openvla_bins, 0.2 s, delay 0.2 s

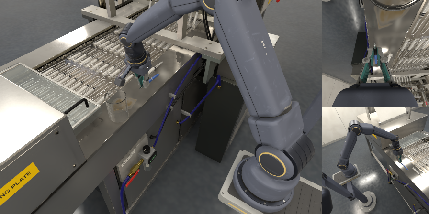R -62 -88 803, 9 48 87, -85 -43 32, 8. Camera 1503, 1 -71 -71

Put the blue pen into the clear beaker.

121 119 110 115 129 154 15
